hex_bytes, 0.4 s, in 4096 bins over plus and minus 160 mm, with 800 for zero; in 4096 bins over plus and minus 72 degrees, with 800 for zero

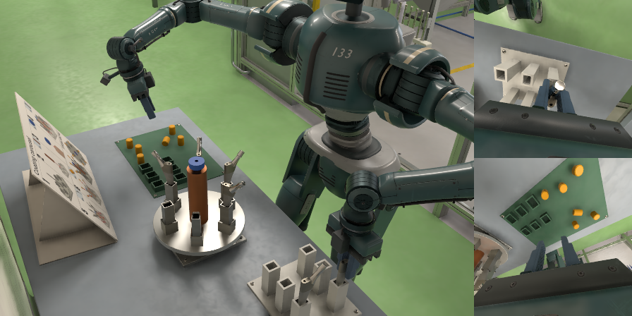R -248 713 1259, 29 96 5, -18 1 98, 32. L 237 775 706, -1 100 -1, 51 0 -86, 16. Base. Camera 895, 1 57 82, 100 -1 0

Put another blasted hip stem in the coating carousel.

800800800800800800B487FB802621800800800FFF800800800
